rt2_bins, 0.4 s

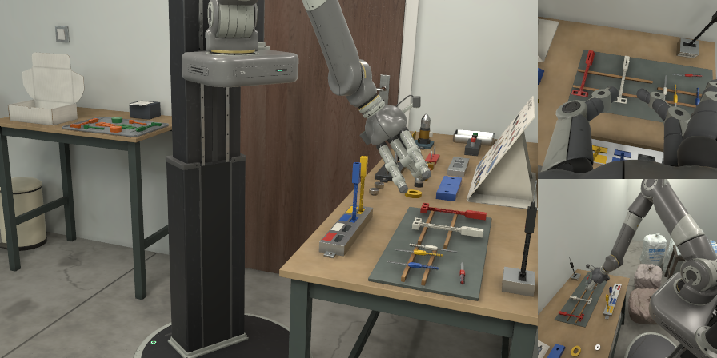R 592 200 166, 48 43 -77, 65 -76 -3, 31, tips 0 -28 175, 30 124 157, 0 26 178, -30 125 157. Base. Camera 1550 -913 556, -79 55 -28, 57 82 2

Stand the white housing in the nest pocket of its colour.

0 158 155 109 98 159 120 203 128 128 128 128 128 128 128 128 128 128 128 128 128 128 128
